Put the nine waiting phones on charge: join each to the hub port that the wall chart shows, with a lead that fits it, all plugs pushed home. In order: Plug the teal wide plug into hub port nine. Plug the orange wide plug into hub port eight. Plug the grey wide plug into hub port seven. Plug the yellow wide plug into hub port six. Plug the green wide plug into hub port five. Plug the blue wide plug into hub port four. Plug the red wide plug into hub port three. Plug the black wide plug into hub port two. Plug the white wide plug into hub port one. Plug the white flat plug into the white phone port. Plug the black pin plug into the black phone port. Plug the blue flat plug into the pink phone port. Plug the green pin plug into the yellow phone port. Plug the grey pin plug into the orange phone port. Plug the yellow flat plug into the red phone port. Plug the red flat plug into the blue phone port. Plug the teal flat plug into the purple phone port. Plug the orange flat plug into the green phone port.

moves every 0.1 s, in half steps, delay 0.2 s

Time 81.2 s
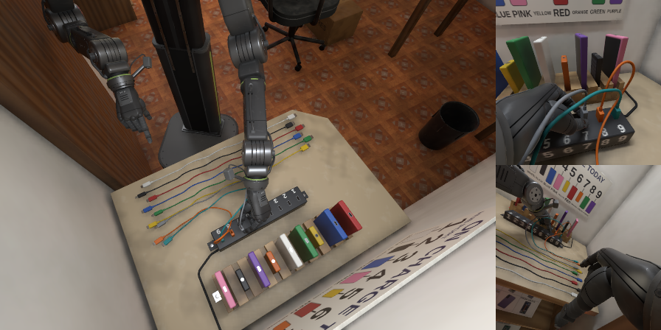C564 R431652352520595478523474406060t513489603i513588604m505536563r491533556l482533550e365635435 L495675289451579463440501580002t514468605i513447607m506462553r492464547l482465543e500626398

hold
L499502502t503468483i507536481
L499494502t502471486i506533484
L499488502t502473487i506531486
L499484502t502475488i505529487
L499480502t501478491i504525490
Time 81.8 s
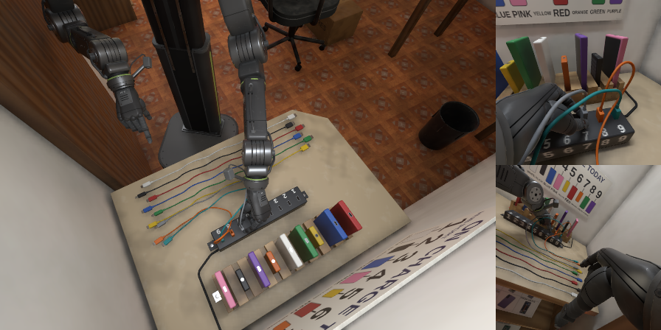C564 R431653352520595478523474406060t513489603i513588604m505536563r491533556l482533550e365635435 L495675289451579463440500580002t514469605i513447607m506462553r492464547l482465543e500626398

L499476502t500485495i503518494
Lt500488496i501516495
L499488502t502487496
L499496502t502487496
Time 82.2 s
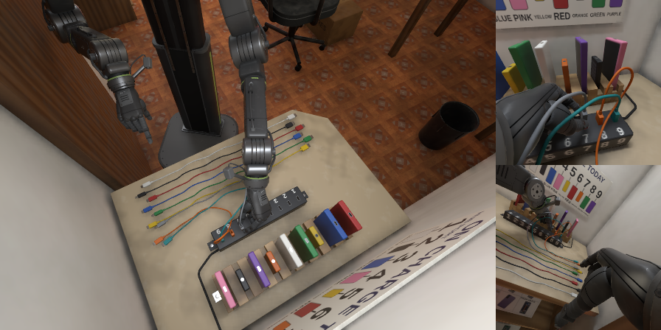C564 R431653352520596478523474406060t513489603i513588604m505536563r491533556l482533550e365635436 L495672289451579464440500580003t512469605i515447607m506462553r492464547l482465543e500626399

hold
hold
L512484507501500496500
L527468513506500490500
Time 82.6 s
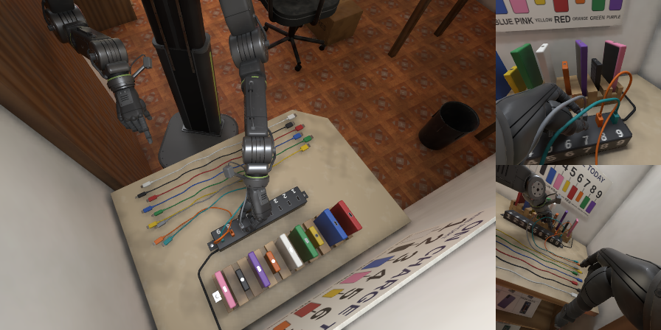C564 R431653352520596478523474406060t513489603i513588604m505536563r491533556l482533550e365635435 L495671289451579464440500580004t512470605i512447607m506462553r492464547l482465543e500626399

L552458523511502480500
L572458534516502475500i502515496m500500501l500500501e556484515
L591466543520504467500i503516495
L597474550521504465500t502484495i503518495
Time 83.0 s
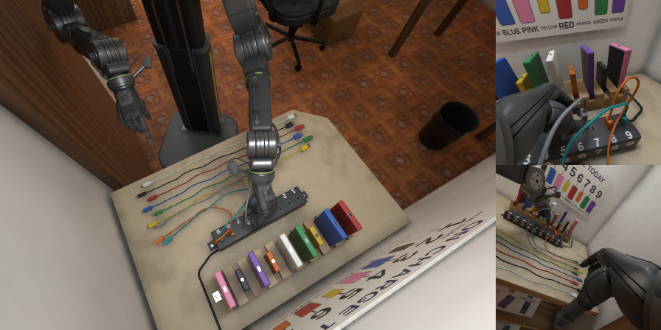C564 R431653352520595478523474406060t513489603i513588604m505536563r491533556l482533550e365635436 L500667291457584467441501580004t512470606i513447607m506462553r492464547l482465543e503626400

L596484552523504462500t502482494i503519493
L588490554522502461500t502480493i503521492m500500499
L577494553524502460500t503478492i504522492l500500499
L567498554524502460500t503476491i504523491
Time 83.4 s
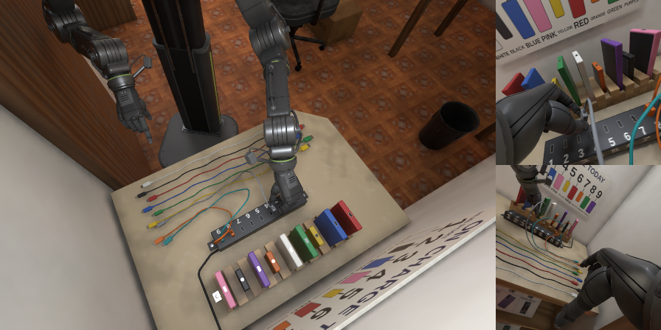C564 R431653352520596478523474406060t513489603i513588604m505536563r491533556l482533550e365635435 L517663299475594478443504582004t512471606i513448607m506462554r492464547l482465543e514622404

L556502551524504460500
L548506551524504460500t503477491
L539506551524502460500i502524490
L535508550522502461500t505480493i501521492
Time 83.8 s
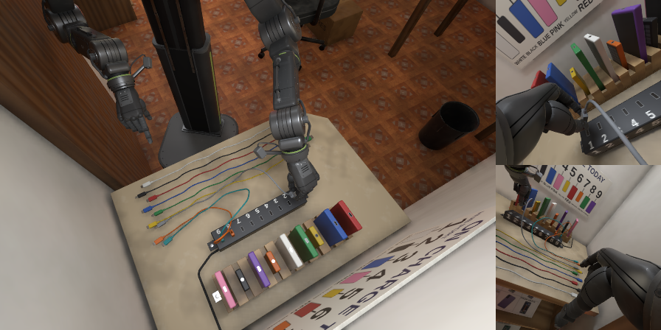C564 R431653352520596478523474406060t513489603i513588604m505536563r491533556l482533550e365635435 L530663308498600491445506583003t511470605i515448607m506462553r492464547l481465542e521619407

L529510550522502461500t506478492i502523491
L524512549523502462500t506480493i501521492
L518514551525502462500t505485495i501516495
L518518551525502462500t502487496i502513496
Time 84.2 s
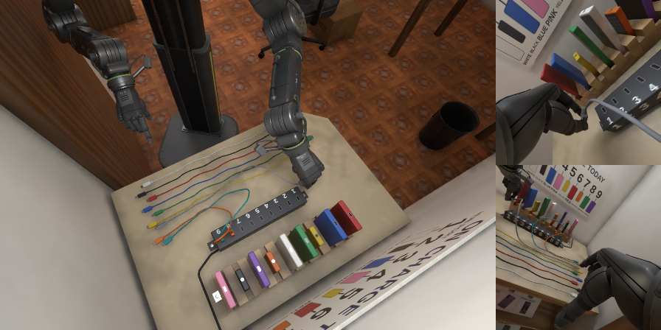C564 R431653352520596478523474406060t513489603i513588604m505536563r491533556l482533550e365635435 L537665317521598504448507585003t512471606i512448607m506462553r492464547l481465542e524618410

L516524551524504460500
L516528551524504460500l500500501
L517536553524504460500i502514496m500500501
L518544555522502461500
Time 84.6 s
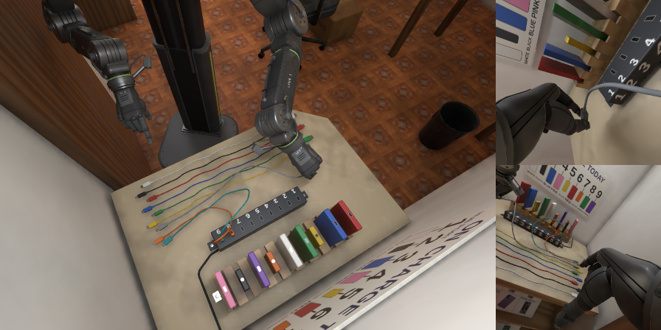C564 R431653352520596478523474406060t513489603i513588604m505536563r491533556l482533550e365635435 L541668325542589516451507587004t514471606i513447607m506462553r492464547l481465542e525618412

L515554554521502463500
L512560551520502467500
L508556543516502475500e467524507
L505548534511502480500e461528509
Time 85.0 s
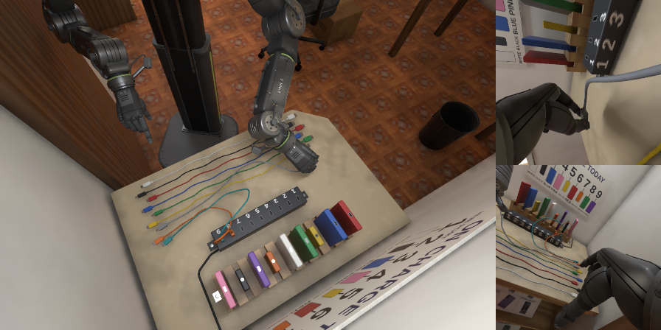C564 R431653352520596478523474406060t513489603i513588604m505536563r491533556l482533550e365635435 L545676335561575526454507588004t514471606i513447607m506462553r492464547l481465543e524619414

L502534522t499487496l501500500e463526508
L499524511503500495500e472518504
L499514504e481510499
L499508502t500490497i502511497
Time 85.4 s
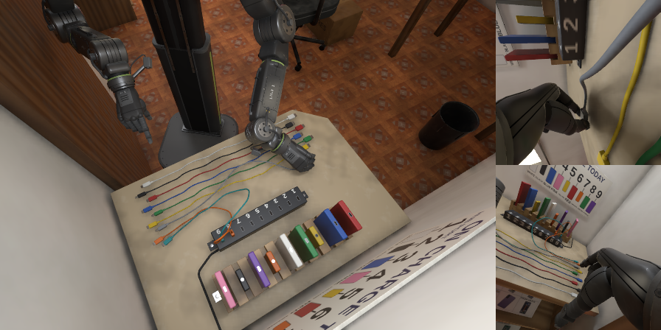C564 R431653352520596478523474406060t513489603i513588604m505536563r491533556l482533550e365635435 L546684340569566530455506589004t513471606i513447607m506462553r492464547l482465543e518624416

L499504502t501497499i501504499
Lt501501500i500499500
Lt501501500
Lt501502500i499498500
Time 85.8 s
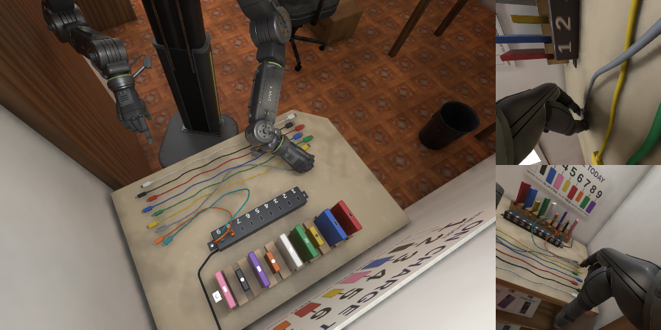C564 R431653352520596478523474406060t513489603i513588604m505536563r491533556l482533550e365635435 L546685340569566531455505589005t512471606i513446607m506462553r492464547l482465543e516625416

Lt501503500
Lt501506500i499496499m500500501r500501501l500501501
Lt501509499i500496498m500502503r500502503l500501503
Li500498499m500501503r500501505
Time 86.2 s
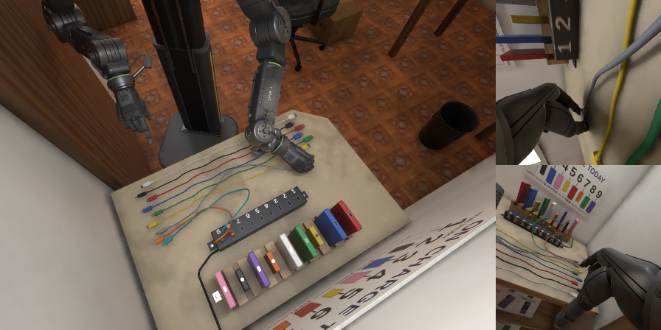C564 R431653352520596478523474406060t513489603i513588604m505536563r491533556l482533550e365635435 L546685340569566531455505589007t512473605i512444607m506462554r492464547l482465543e516625416

Li501501499m500502504r500501504l501502503
Lt502503499m499500505l501501504
L498490501i500502500r500500502
L498482501t502501500m500499503r500500502l500500502e498504507
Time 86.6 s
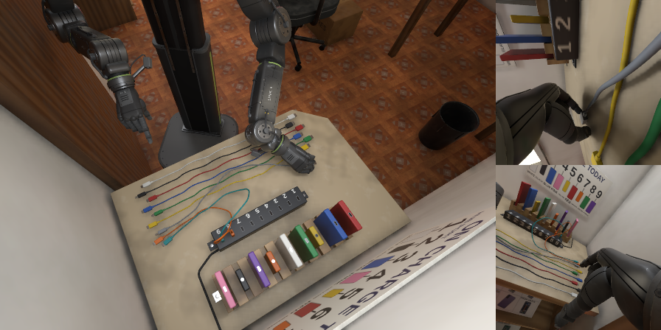C564 R431653352520596478523474406060t513489603i513588604m505536563r491533556l482533550e365635435 L546685340569566531455505589015t512480604i513442605m506464558r492466552l482467547e516625416

L495478497500500506500t501499500l500500501e496506509
L491480496500498515500t499497501m500500502r500500502e494506508
L490482493500498521500e497502505
L490484493500498521500
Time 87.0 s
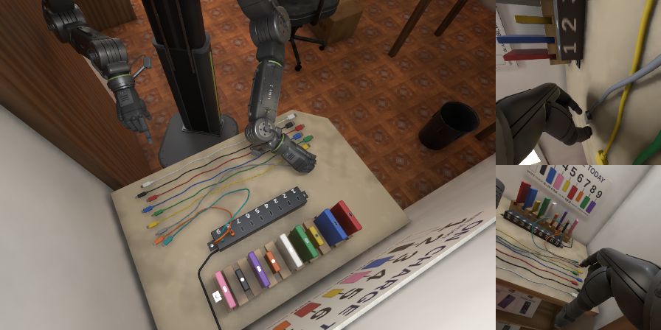C564 R431653352520596478523474406060t513489603i513588604m505536563r491533556l482533550e365635435 L546683340568567531455505589015t514481604i512443606m506464561r492466554l482467550e515625417

L492488494498498515500t500498500
Lt500499500
hold
hold
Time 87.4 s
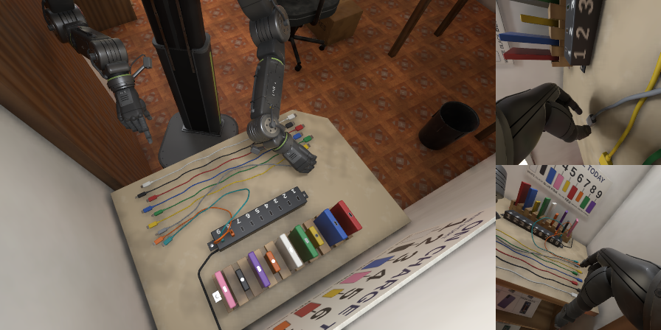C564 R431653352520596478523474406060t513489603i513588604m505536563r491533556l482533550e365635435 L544681338559574531454500589012t513478605i512443606m505464562r492466555l482467550e515625417

L497504505500514500500
L500510508500526500500
L501516510500536500500
L503518512500538500500
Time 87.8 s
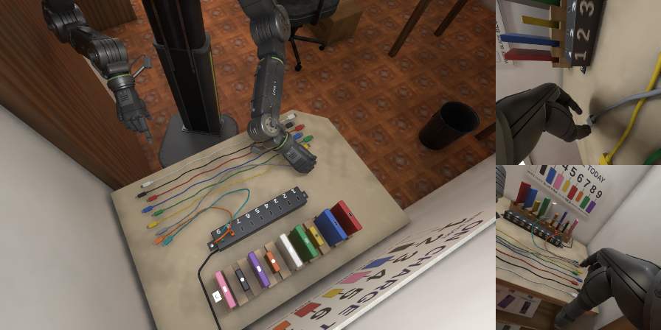C564 R431653352520596478523474406060t513489603i513588604m505536563r491533556l482533550e365635435 L544682338560574529457500590012t513478605i512443606m505464562r492466555l482467550e516625418

L501522510500534500500
L502520508500526500500
L499514504
L499508504
